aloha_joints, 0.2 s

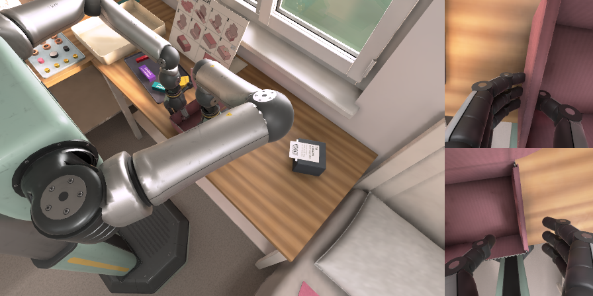R joints 96 20 -115 103 -72 -3 -94, 484 -107 895, 3 -10 -99, -7 -99 10, 71, tips 0 -45 145, 23 43 147, 0 43 147, -23 43 147. L joints 84 25 -114 99 -65 -13 -105, 486 121 817, 6 2 -100, 5 -100 -2, 4, tips 0 21 144, 23 1 142, 0 0 143, -23 -1 143. Torso joints 783. Base. Camera 147 -462 1696, 36 33 -87, 72 -69 3
[1.467, 0.443, -1.986, 1.723, -1.128, -0.226, -1.831, 0.03, 0.000, 0.021, 0.144, 0.023, 0.001, 0.142, 0.000, 0.000, 0.143, -0.023, -0.001, 0.143, 1.669, 0.346, -2.007, 1.799, -1.250, -0.047, -1.638, 0.56, 0.000, -0.045, 0.145, 0.023, 0.043, 0.147, 0.000, 0.043, 0.147, -0.023, 0.043, 0.147, 0.783, 0.000, 0.000, 0.000]

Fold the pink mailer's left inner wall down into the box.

[1.467, 0.439, -1.985, 1.722, -1.131, -0.225, -1.829, 0.00, 0.000, 0.019, 0.144, 0.023, 0.003, 0.141, 0.000, 0.001, 0.142, -0.023, 0.000, 0.142, 1.666, 0.386, -1.996, 1.813, -1.213, -0.047, -1.673, 0.47, 0.000, -0.038, 0.145, 0.023, 0.037, 0.147, 0.000, 0.037, 0.147, -0.023, 0.037, 0.147, 0.783, 0.000, 0.000, 0.000]
